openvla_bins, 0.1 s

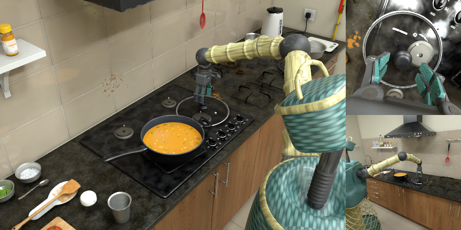R 157 -98 1845, 1 81 59, -50 51 -70, 75. Base. Camera 1098, -1 -81 -58

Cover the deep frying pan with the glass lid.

128 134 133 126 128 129 171 128 128 128
